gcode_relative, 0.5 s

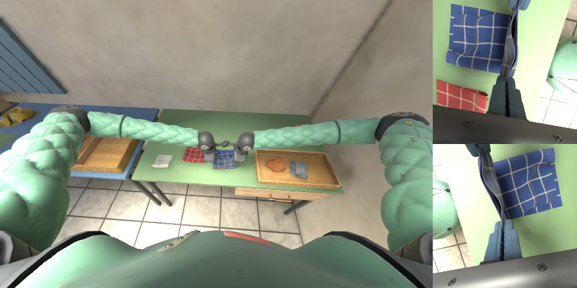R 590 -103 931, 12 21 -97, 99 -6 11, 2. L 590 10 931, 9 -21 -97, -99 6 -11, 2. Base. Head 0 52. Camera 141 -1 1667, 61 0 -79, 0 -100 0

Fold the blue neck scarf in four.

T1 G91 G1 X34.1 Y-1.6 Z-2.2 A0.7 B12.1 C0.3 S0.5
T2 G91 G1 X34.3 Y-2.6 Z-2.1 A0.3 B12.2 C0.0 S0.4
